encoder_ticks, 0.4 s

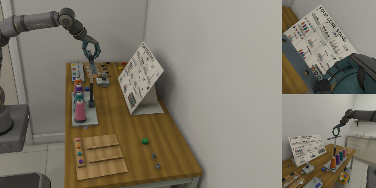R joints -85 27 -101 82 43 69 -25, 497 107 299, 0 1 -100, 98 22 0, 21, tips 13 23 104, 18 56 105, 3 57 105. Torso joints 383. Base. Camera 414 -1036 780, 25 82 -51, 97 -24 10
1076,2355,896,2979,2533,2829,1769,21,13,23,104,18,56,105,3,57,105,383,0,0,2048

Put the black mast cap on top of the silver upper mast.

1068,2356,894,2993,2534,2819,1765,6,13,30,103,17,51,104,3,55,105,383,0,0,2048
